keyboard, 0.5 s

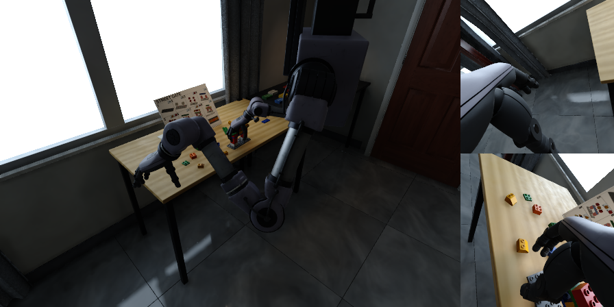R 32 697 1205, 0 100 0, -100 0 -4, 55, tips 15 12 124, 24 82 126, 5 83 125, -11 40 66, -27 38 59. L -231 501 601, 0 100 0, 97 0 -25, 96, tips 15 12 123, 26 -105 124, 5 -106 125, -16 -106 122, -40 -102 103. Base. Camera 789, -1 55 83, 100 1 0

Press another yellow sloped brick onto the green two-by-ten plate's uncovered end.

B -32 -94 16.5
